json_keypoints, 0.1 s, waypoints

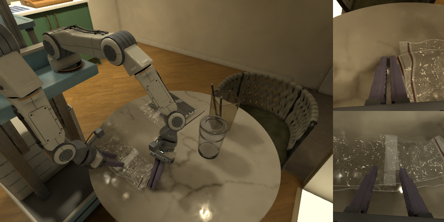R 657 48 784, 13 60 -79, 98 -20 0, 42. L 823 54 766, 4 -62 -79, -100 -6 0, 6. Camera 1072 -223 1411, -43 63 -64, 83 56 0
{"right": {"points": [641.3, -23.9, 878.2, 626.4, 54.7, 783.6, 687.0, 42.1, 783.8]}, "left": {"points": [818.8, 128.3, 859.9, 810.5, 53.5, 765.6, 836.0, 55.0, 765.6]}}

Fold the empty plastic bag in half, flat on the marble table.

{"right": {"points": [644.3, -27.1, 882.5, 610.0, 54.8, 787.6, 707.9, 35.0, 787.7]}, "left": {"points": [818.8, 127.8, 858.6, 809.2, 53.2, 764.1, 836.9, 54.7, 764.2]}}
